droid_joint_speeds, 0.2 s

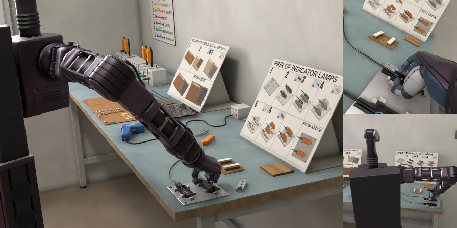R joints 75 107 -124 106 -5 0 113, 289 -453 14, 13 31 -94, 94 -34 2, 8, tips 15 25 91, 15 53 92, 5 38 53, -9 36 47, -19 35 43. Torso joints 661. Base. Camera -716 -1482 615, 63 73 -26, 74 -67 -7

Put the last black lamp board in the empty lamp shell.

[0.00, 0.00, 0.00, 0.00, 0.00, 0.00, 0.00, 1.00, -0.002, -0.055, 0.025, -0.009, 0.055, 0.030, 0.000, 0.000, 0.000, 0.000, 0.000, 0.000, 0.000, 0.000, 0.000, 0.000, 0.000, 0.000, 0.00]
